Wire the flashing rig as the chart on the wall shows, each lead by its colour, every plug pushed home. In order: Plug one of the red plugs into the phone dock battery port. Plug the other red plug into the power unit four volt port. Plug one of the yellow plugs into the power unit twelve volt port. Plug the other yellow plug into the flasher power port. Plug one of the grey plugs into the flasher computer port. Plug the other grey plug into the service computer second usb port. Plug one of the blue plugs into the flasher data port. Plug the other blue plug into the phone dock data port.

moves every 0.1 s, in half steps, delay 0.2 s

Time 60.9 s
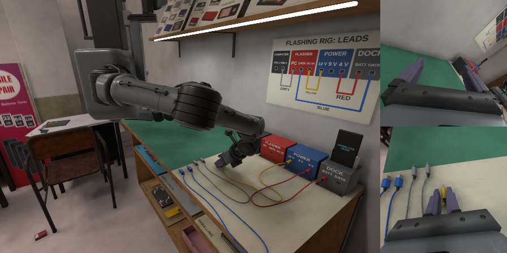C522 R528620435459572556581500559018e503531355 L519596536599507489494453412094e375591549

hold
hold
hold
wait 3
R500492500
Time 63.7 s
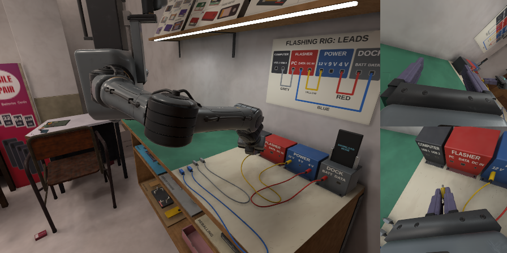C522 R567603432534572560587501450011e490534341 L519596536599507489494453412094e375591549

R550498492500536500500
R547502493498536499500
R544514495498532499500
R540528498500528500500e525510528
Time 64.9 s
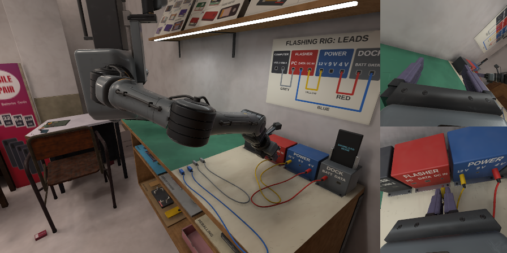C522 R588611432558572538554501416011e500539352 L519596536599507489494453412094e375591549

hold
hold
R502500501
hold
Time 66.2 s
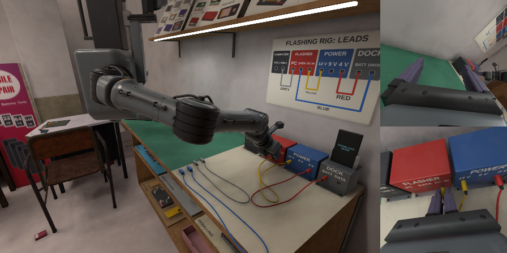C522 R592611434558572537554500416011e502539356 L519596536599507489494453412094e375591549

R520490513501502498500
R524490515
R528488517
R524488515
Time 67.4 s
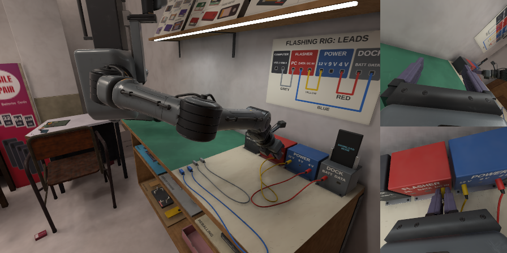C522 R594611435558573536553500415011e504539357 L519597536599507489494452412094e375591549

R495502498
hold
hold
R498500499
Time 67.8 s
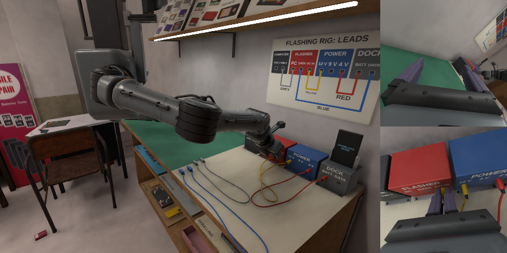C522 R594611435559572537553500415011e503540357 L520596537599507489494453412094e375591549

R500500500499498502510
hold
R500500500
hold
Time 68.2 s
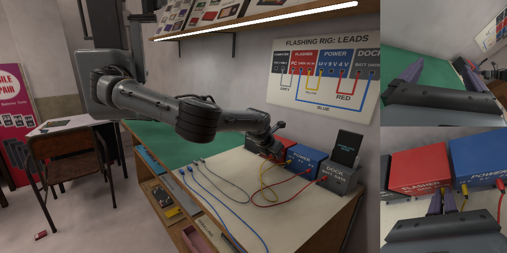C522 R594611435558572537554500416011e503540357 L519596536599507489494453412094e375591549

hold
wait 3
R495490498
R488480492
R481470489500490500500
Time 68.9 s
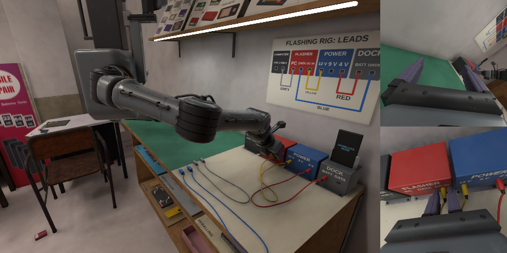C522 R594611435558573537554500416021e503539356 L519596537599507489494453412094e375591549

R474462489500480500500
R469462491500472500500
R463470494500466500500
R454482499500464500500
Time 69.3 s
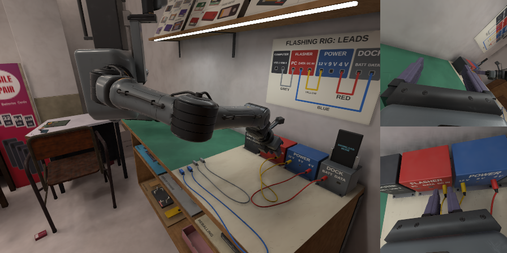C522 R588603433553572544564500424021e499535350 L519596536599507489494453412094e375591550

R446492502500464500500
R437500505499464502500
R434504506499466502500e484490482
R431506507500466500500e486490483
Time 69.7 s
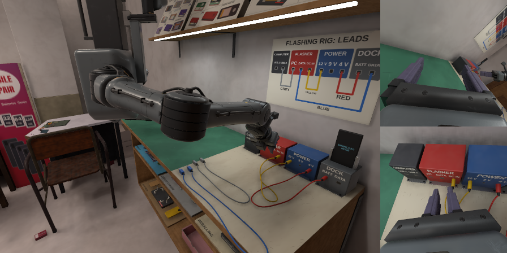C522 R578600433541572555581499441021e494533345 L519596536599507489494453412094e375591550

R431506507500464500500
R432506505499464502500
R432506505499464502500
R432506505500464500500
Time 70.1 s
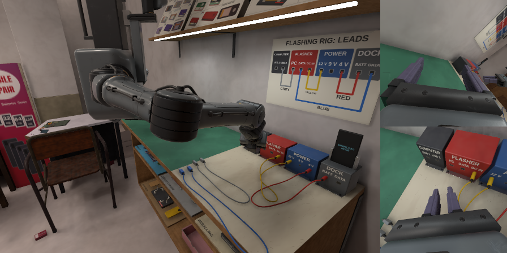C522 R563602434525573564594499465021e491531341 L519597536599507489494453412094e375591549

R430506504500464500500
R430506504499466502500
R430506504499466502500
R433504503500464500500
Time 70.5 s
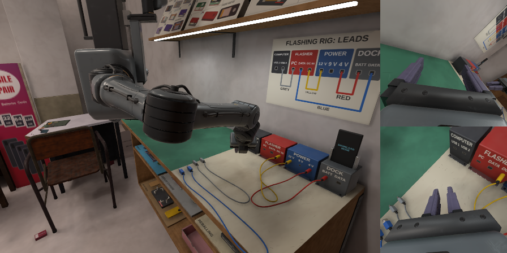C522 R547603435507573568600499491021e488531339 L519596536599507489494453412094e375591549

R433506503500464500497
R431506502499464502500
R431506502499464502500e508486506
R438508501498466499500
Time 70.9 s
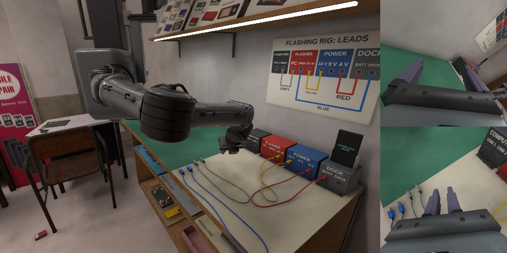C522 R532604436488573567598499518021e488530339 L519596536599507489494453412094e375591549

R445512500498468499500
R459518499499474502500
R476520500499480502500
R488518501500486500500
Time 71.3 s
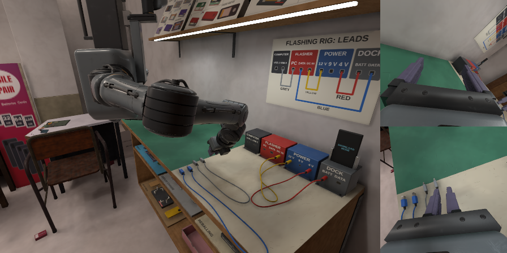C522 R519606436472574561591499542018e491528341 L519596536599507489494453412094e375591549

R496514500500490500500
R496512498
R498508499500496500500
R500506500
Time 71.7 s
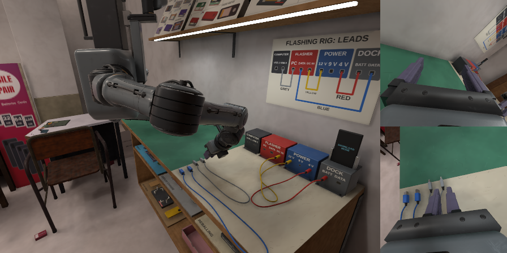C522 R516610436466574558586500551018e493529343 L519596536599507489494453412094e375591549

R500504500
R501504498
R501502498500498500500
hold
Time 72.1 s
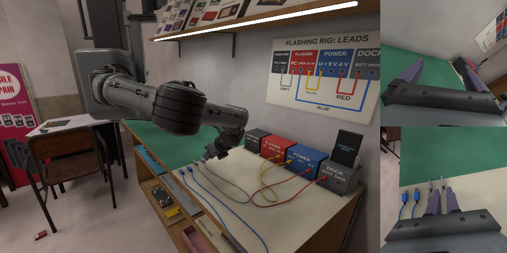C522 R516611436465574558585499552018e494529344 L520596537599507489494453412094e375591549

hold
hold
R494502504499500502500
R485504509498500505500
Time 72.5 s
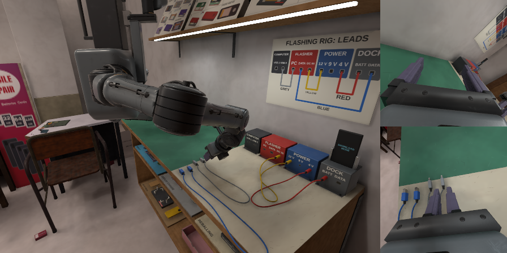C522 R516612436465574557585499553018e494529344 L519596536599507489494453412094e375591549

R472506518495500506500
R463508525494498508500
R463510523493498510500
R471512520494500508500
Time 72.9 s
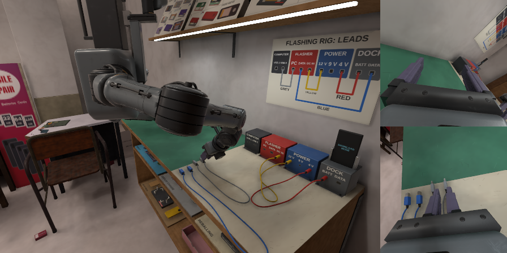C522 R511613440461574555584505553018e496531346 L519596536599507489494453412094e375591549

R484514512498500505500
R492516503
hold
R500504500
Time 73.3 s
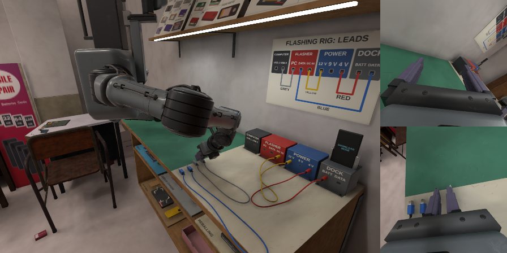C522 R507616443457573553584510553018e498533348 L520596537599507489494453412094e375591549

R502504501
R504504502
R506502505
R508502506499500497500
R510504507505500489500
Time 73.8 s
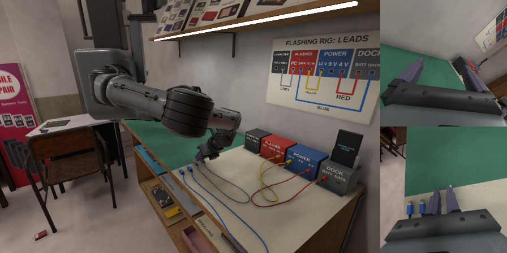C522 R507615443457573553584510554017e498533349 L519597536599507489494452412094e375591549

R510508507511500481500
R506512505515500476500
R505514502516502474500
R505516502516502474500
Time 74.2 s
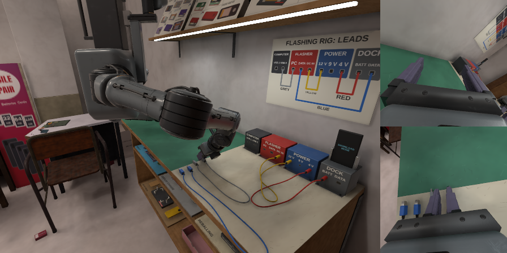C522 R510616444466574559584496554018e495533345 L520596537599507489494453412094e375591549

R505516502515500476500
R506508505509500484500
R510504507
R514504508
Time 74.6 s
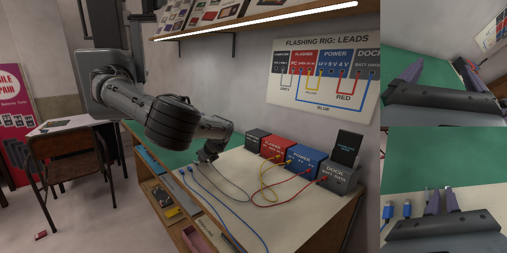C522 R511618445479572566582477552018e489536341 L519597536599507489494452412094e375591549

R514506508500500500500
R510506507
R506504505
hold
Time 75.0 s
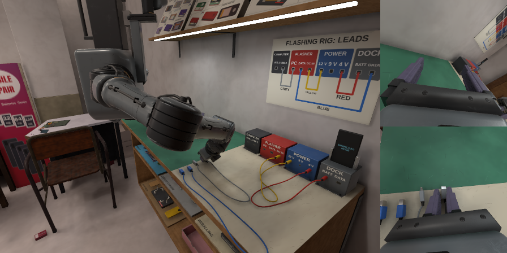C522 R513619447479572566582476552018e491536342 L520597537599507489494453412094e375591549

hold
R500500500500500500497
hold
R500500500499500502500
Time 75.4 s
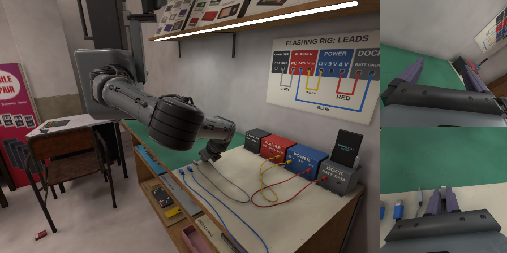C522 R514619447479572566582476552018e492536342 L520596536599507489494453412094e375591549

R502502501493500510500
R504502502487500520500
R503504503482500525500
R503504503482500525500e539490541
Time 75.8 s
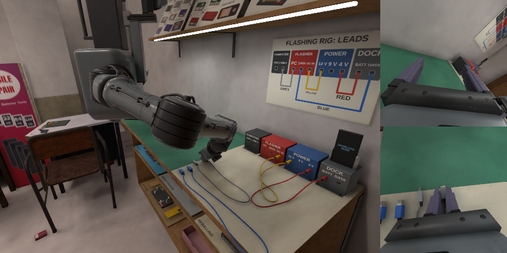C522 R514619447471573561584489553016e495536346 L519596536599507489494453412094e375591549

R502504501491500516500
R500504500498500505500
R498506499
hold
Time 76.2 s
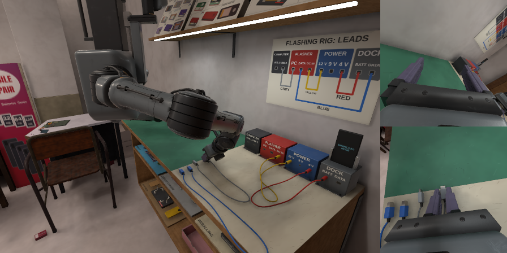C522 R514619448464574557584500554016e500535351 L520596537599507489494453412094e375592550

hold
R498504499498500499492
R498504499498500499492
R498504499500500500492
hold
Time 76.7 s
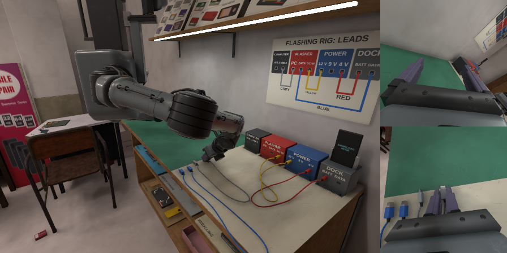C522 R514620448464574556584500554016e500535351 L520596536599507489494453412094e375592550

hold
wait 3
R498494499
R498480499500502500500
R502460501500512500500
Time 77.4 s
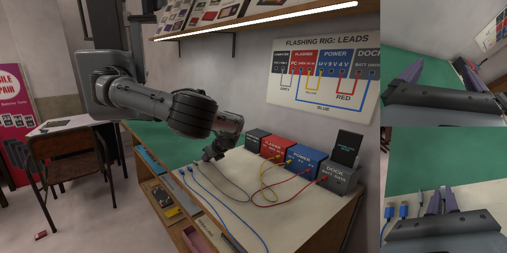C522 R514619447464574557584500554015e500535351 L520596537599507489494453412094e375592550

R504448500500520500500
R513448501500528500500
R521458503500532500500
R533472504500534500500
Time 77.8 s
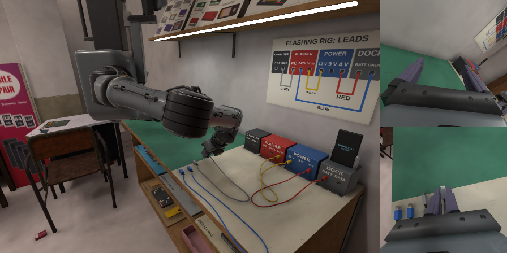C522 R516609448472574561591501541015e495532345 L519596536599507489494453412094e375592550

R544482504503536499500
R549490502503536499500
R553494499500536500500
R555498500500536500500e500500500
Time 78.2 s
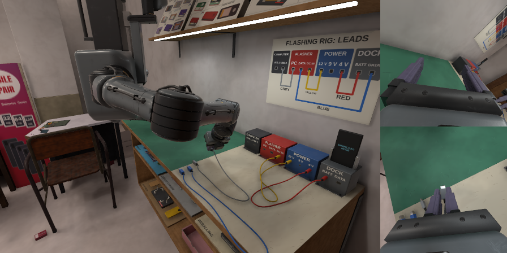C522 R523605448487574566598500519015e491532341 L520596537599507489494453412094e375592550

R555498500500534500500
R555496500500534500500
R555498500500536500500
R555496500501536498500
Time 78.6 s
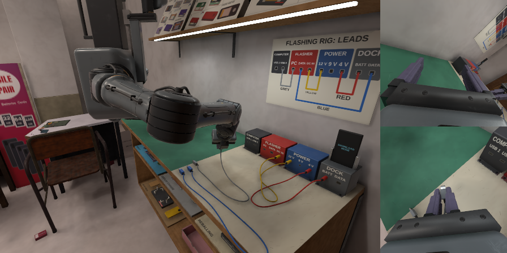C522 R537604448507574567599501488015e491532341 L520597536599507489494453412094e375590549

R554496498498536499500
R554496498498536499500
R555498498501534498500
R553498499500534500500
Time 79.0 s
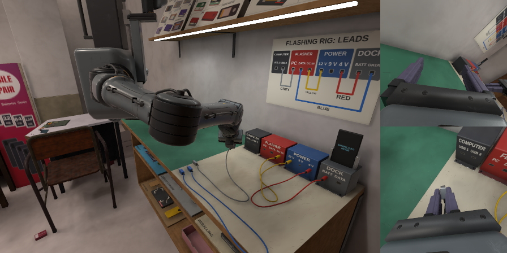C522 R547603448523574563594501465015e492534343 L519596536599507489494453412094e375590549

R554498498500536500500e520498520
R554496498500536500500
R553496495500536500500
R552498497498536499500
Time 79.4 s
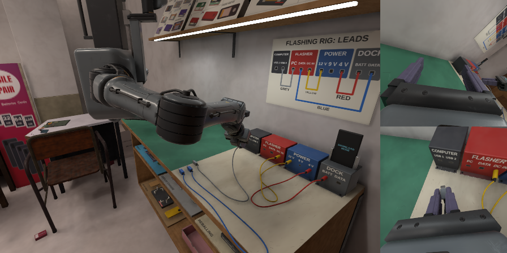C522 R559603448539574555581501441015e496534347 L519597537599507489494453412094e375591549

R552504497498534499500
R548516501500530500500
R540530503500526500500
R526532505500516500500
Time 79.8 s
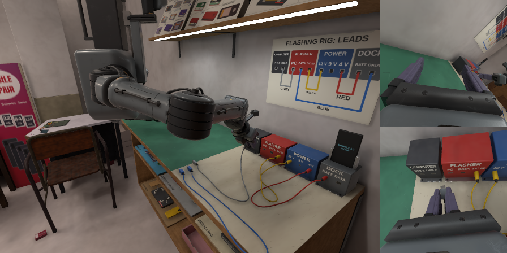C522 R571603447552574542563501422015e501536353 L519596537599507489494453412094e375591549

R515530505500508500500
R513522506
R512510508501502498500
R508504506
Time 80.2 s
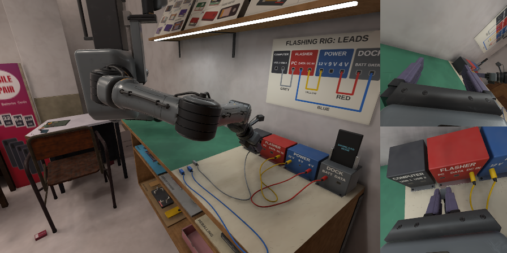C522 R576610448556574536554501416015e504539358 L519596537599507489494453412094e375591549

R505502504
R505500502
R505500502
hold
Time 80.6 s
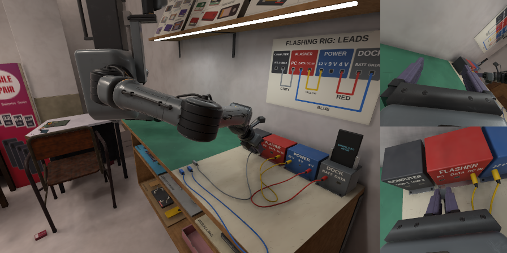C522 R578611449557574536553501415015e505540359 L519596536599507489494453412094e375591549

R501500503
hold
hold
hold
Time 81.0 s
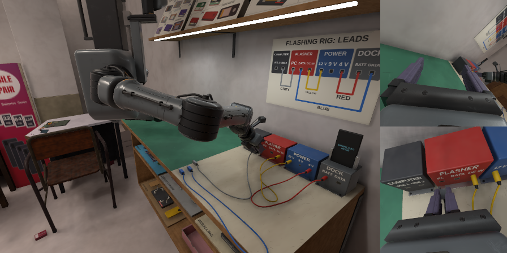C522 R579611450557574536553501415015e505540359 L519596536599507489494453412094e375591550

R507498503
R512498508498500499500
R513498510
R514500508
R514498508
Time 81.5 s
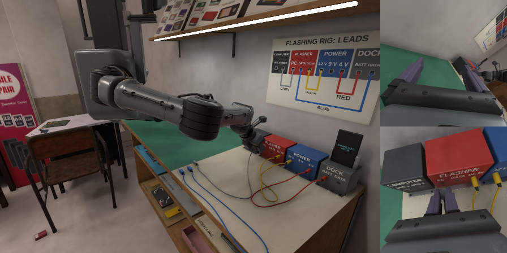C522 R581610451557574536553500415015e506540361 L519596536599507489494453412094e375591549

R516496509
R517494510
R520492513
R524490515
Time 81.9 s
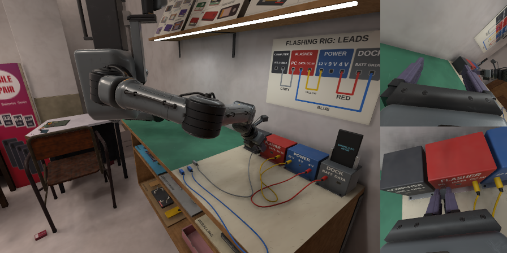C522 R583611452556575535553500415015e507539364 L519597536599507489494452412094e375591549

R528490517
hold
hold
R522488514
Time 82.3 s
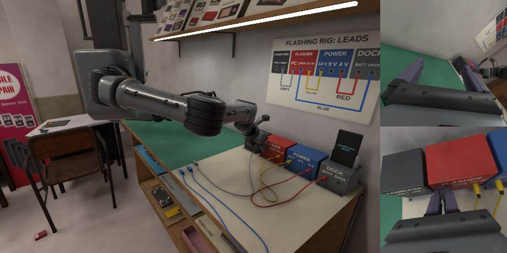C522 R584610452555576535553500415015e509539366 L519597536599507489494452412094e375591549

R520490513
R516492509
R509496504504500495500
R502500501
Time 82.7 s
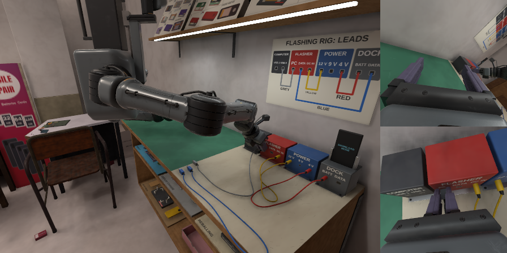C522 R584610452556575535553500415015e508539365 L519597536599507489494452412094e375591549

R498502499
R496502498
R496502498
hold
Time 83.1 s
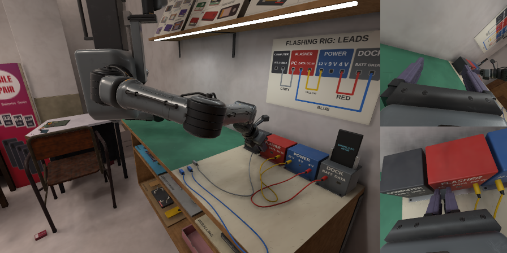C522 R583611452557574536553500415015e507540364 L520596537599507489494453412094e375591550

R495502498
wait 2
R498502499
R500500500499500502510
hold
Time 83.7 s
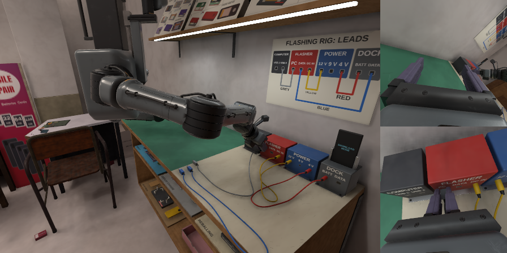C522 R583611452557574536553500415015e507540363 L520596537599507489494453412094e375591550

hold
hold
hold
hold
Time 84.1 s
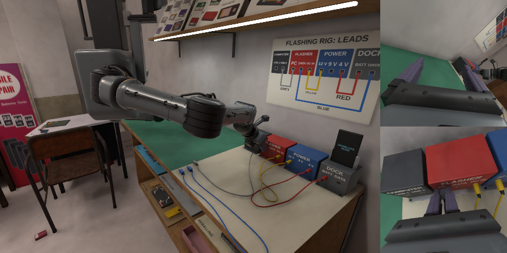C522 R583611452557574536553500415022e507540364 L519596536599507489494453412094e375591549

hold
hold
R495492498
R488482492500498500500e495486487
R481470489500488500500e489478475
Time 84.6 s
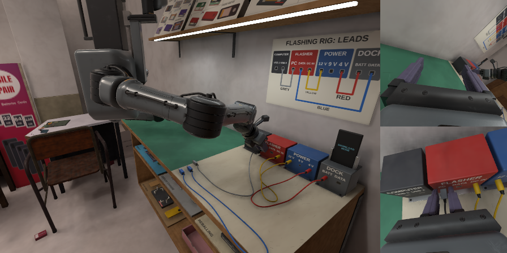C522 R583610452557574536553500415025e507540363 L519596537599507489494453412094e375591550

R475462487500478500500e483472464
R468464488500470500500
R464474488500466500500
R455484489500466500500
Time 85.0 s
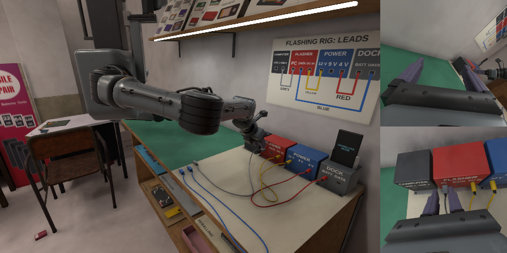C522 R578603450551574544565500424025e504534356 L520597536599507489494453412094e375591550

R447492487500466500497
R438500486500464500500
R437506485502464501500
R435506484502464501500
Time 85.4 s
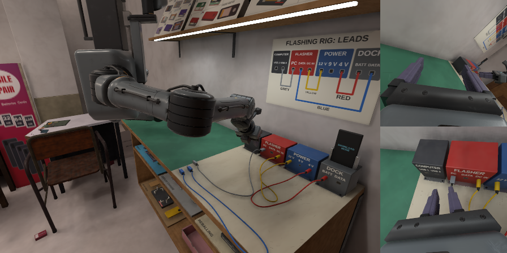C522 R566601447538574555583499444025e498533348 L519596537599507489494453412094e375591550

R435506484499464502500
R435506484499464502500
R435506484500464500500
R434506481500464500500
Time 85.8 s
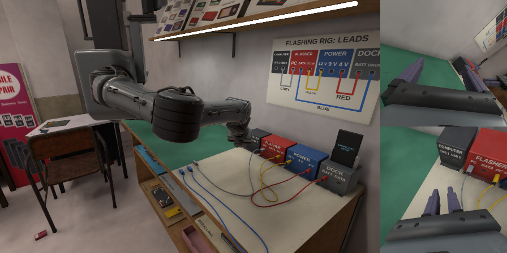C522 R551602443521574564595500469022e491532342 L519596536599507489494453412094e375591550

R434506481500464500500
R434506481500464500500e481488485
R434506481499466502497
R434504481499466502500
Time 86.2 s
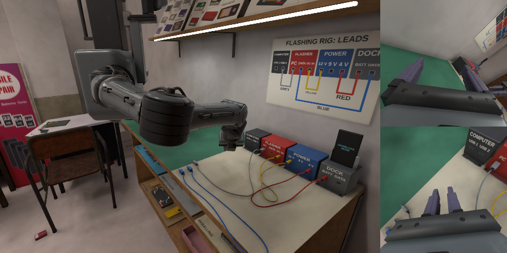C522 R536603439503574567600499496022e486531337 L519596536599507489494453412094e375591550

R435506480499464502500
R435506480500464500500
R435506480500464500500
R438508481499464502500
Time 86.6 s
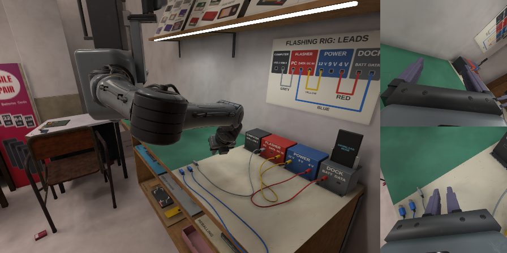C522 R522604435485574565597499523019e484530335 L519596536599507489494453412094e375591549

R446512483501468503500
R462516487500474500500
R475520491500480500500
R488518497500486500500
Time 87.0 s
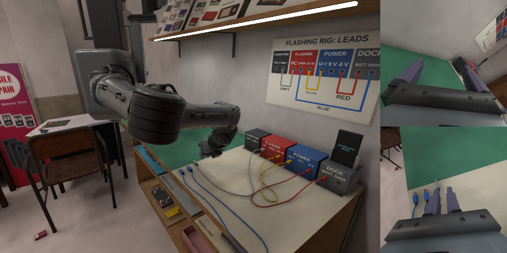C522 R510607431469574559588499547019e484529335 L519596536599507489494453412094e375591549

R495516498500490500500
R498512499500494500500
R498508499499496502500
R498506499
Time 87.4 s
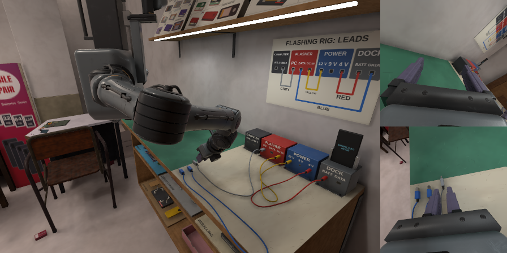C522 R508610430465574558585499552019e486530337 L520596537599507489494453412094e375591549

R500504500500498500500
hold
R500502500e504492502
hold
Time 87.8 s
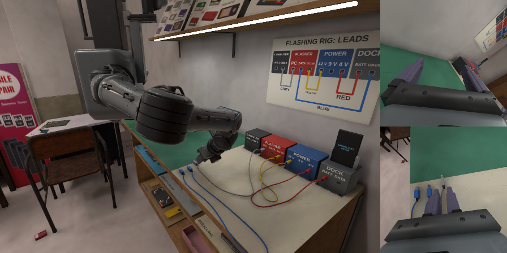C522 R508611430464574557584500554019e487531338 L519596536599507489494453412094e375591549

hold
hold
R494502504497500501500
R487504510497498503500
